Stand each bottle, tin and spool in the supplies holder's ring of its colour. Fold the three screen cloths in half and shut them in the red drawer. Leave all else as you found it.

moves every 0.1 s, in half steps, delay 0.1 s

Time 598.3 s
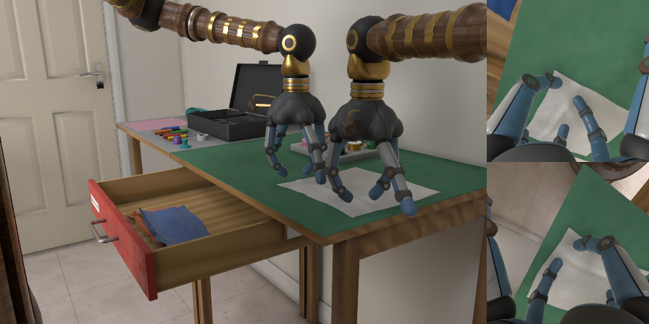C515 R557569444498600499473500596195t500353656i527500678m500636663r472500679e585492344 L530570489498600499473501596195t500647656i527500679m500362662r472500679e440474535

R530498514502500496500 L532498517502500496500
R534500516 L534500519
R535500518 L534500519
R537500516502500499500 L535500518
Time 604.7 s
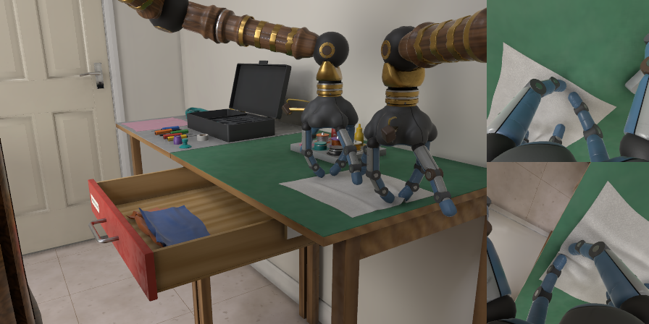C515 R576574453500600500473500596195t500352655i515500679m500636663r483500680e585490349 L551574500499600499473500596195t500648655i518500680m500362662r485500679e454476530

hold
R499502498
hold
R502502499
R502502499
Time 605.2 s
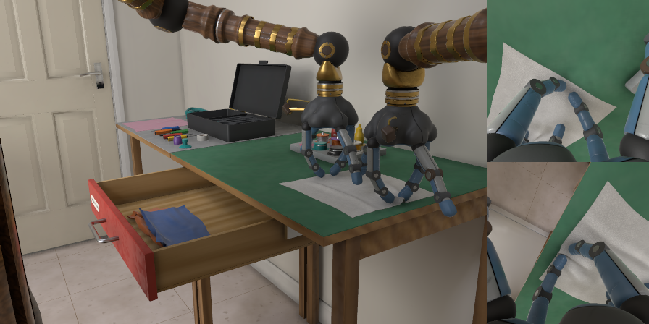C515 R576574453500600500473500596195t500352655i515500679m500636663r484500679e585490350 L551574500499600499473500596195t500648655i518500680m500362662r485500679e454476530

R501502502
hold
R502500499
hold
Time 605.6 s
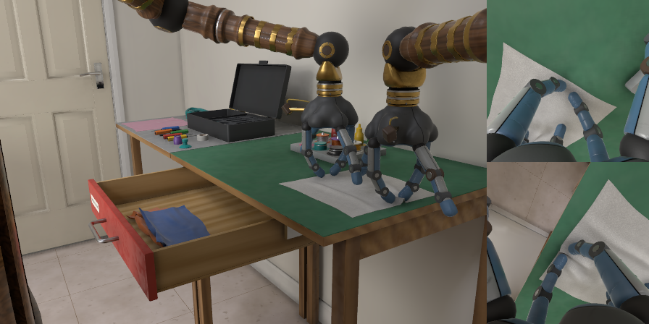C515 R577574453500600500473500596195t500352655i515499679m500636663r485500679e585490350 L551574500499600499473500596195t500648655i518500680m500362662r485500679e454476530

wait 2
Ri494500498r506500498
hold
Ri493500498r507500498
Ri494500498r505500498
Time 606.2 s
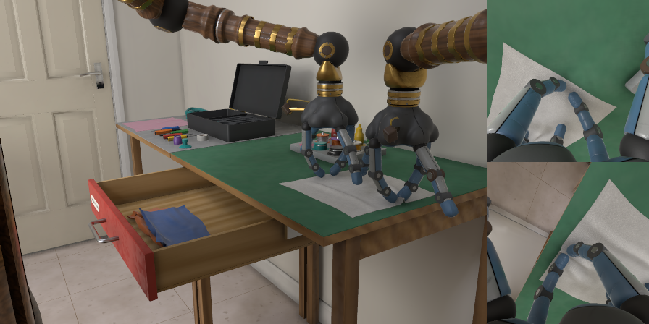C515 R577575453500600500473500596195t500352655i510500677m500636663r490500677e585491350 L551574500499600499473500596195t500648655i518500680m500362662r485500679e454476530

hold
Rr504500498
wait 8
R499496498 L500500500
R499494498 L500498500
R499490498 L499494498
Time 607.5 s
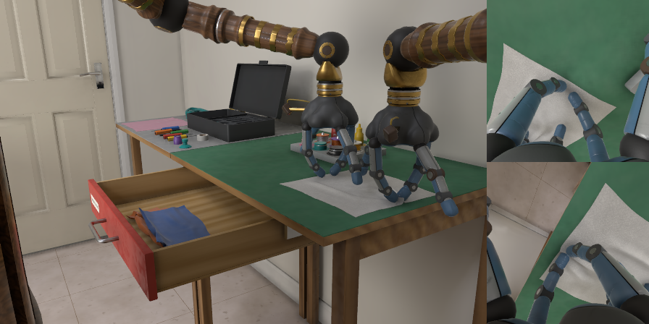C515 R577574453500600500473500596195t500352655i509500678m500636663r490500678e585490350 L551574500500600499473500596195t500648655i516500680m500362662r485500679e454476530

R497486500 L499490498
R497482500 L499488498
R499480498e504486505 L497488500
R499484498 L497492500
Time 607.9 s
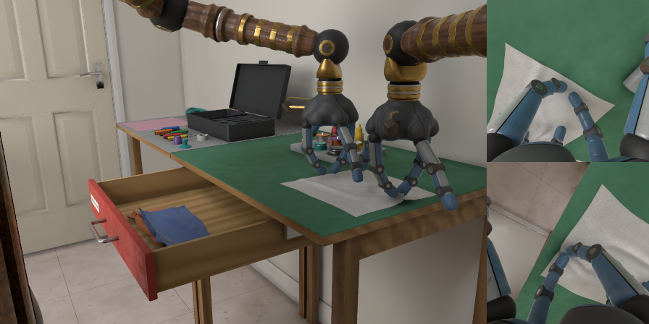C515 R577572453500600500473500596195t500352655i509500678m500636663r490500678e585489350 L551573500500600500473500596195t500648655i515500679m500362662r485500679e454475530

L499496498
hold
hold
R499496498
R499492498
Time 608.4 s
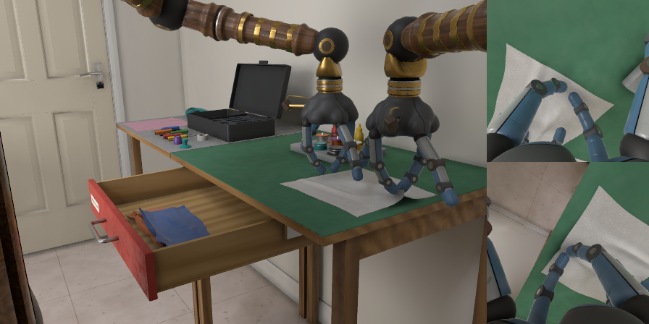C515 R577570453500600500473500596195t500352655i509500678m500636663r490500678e586488350 L551572500500600499473500596195t500648655i515500679m500362662r485500679e454474530

R499490498
R499490498
R499492498
R499494498
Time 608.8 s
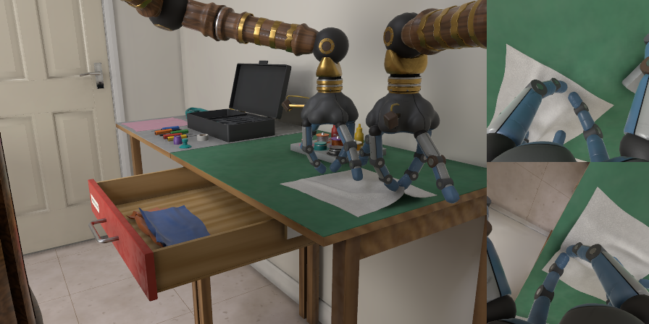C515 R577568453500600500473500596195t500352655i509500678m500636663r490500678e586487350 L551572500500600499473500596195t500648655i515500679m500362662r485500679e454474530

hold
hold
hold
Ri505500501r495500501
hold
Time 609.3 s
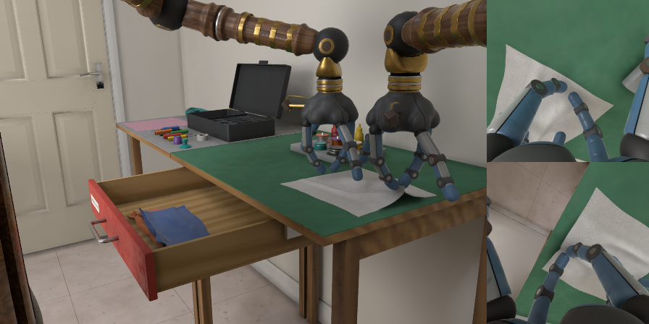C515 R577568453500600500473500596195t500352655i509500678m500636663r490500678e586487350 L551572500500600499473500596195t500648655i515500679m500362662r485500679e454474530

Ri505500501r495500501
Ri505500501r495500501
Ri505500500r495500500
Ri505500500r495500500
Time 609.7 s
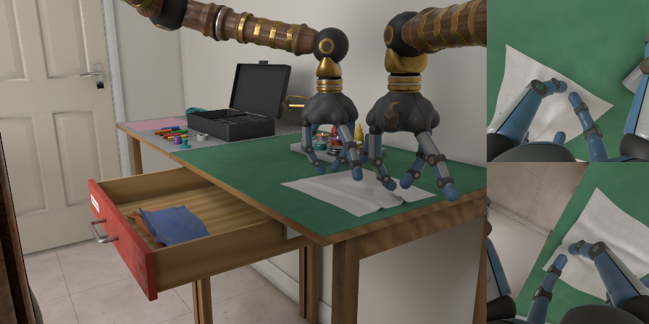C515 R577568453500600500473500596195t500352655i516500679m500636663r484500679e586487350 L551572500500600499473500596195t500648655i515500679m500362662r485500679e454474530

Ri505500500r495500500
Ri505500500r495500500
Ri505500500r495500500
Ri505500500r494500500
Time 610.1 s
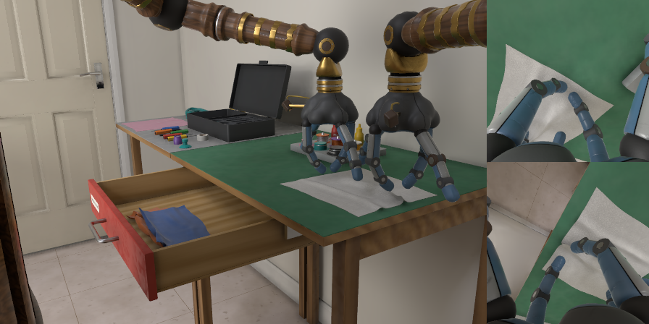C515 R577568453500600500473500596195t500352655i521500679m500636663r479500678e586487350 L551572500500600499473500596195t500648655i515500679m500362662r485500679e454474530

Ri505500500r495500501
hold
hold
R497500500r499500500
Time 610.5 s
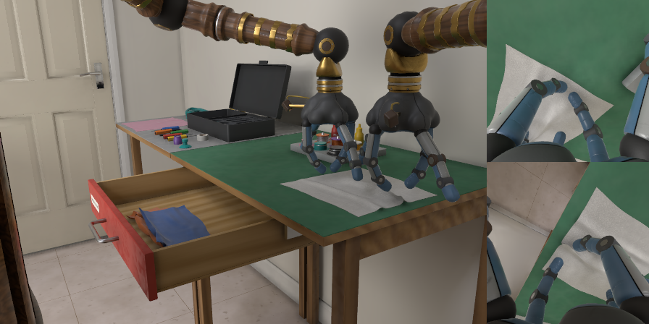C515 R577568453500600500473500596195t500352655i526500678m500636663r473500679e586487350 L551572500500600499473500596195t500648655i515500679m500362662r485500679e454474530

R497504500
R499508498
R499510498
R499512498
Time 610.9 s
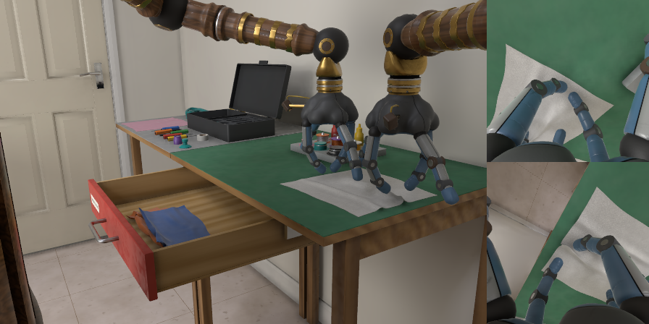C515 R577569453500600500473500596195t500352655i527500678m500636663r473500679e586487350 L551572500500600499473500596195t500648655i515500679m500362662r485500679e454474530

R499512498
R499512498
R499512498
R496510498
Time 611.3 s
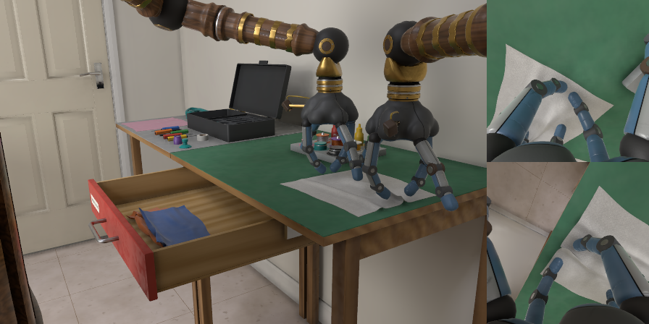C515 R577572453500600500473500596195t500352655i527500678m500636663r473500679e585489350 L551572500500600499473500596195t500648655i515500679m500362662r485500679e454474530

R496506498
R499502498
hold
hold
R497500497
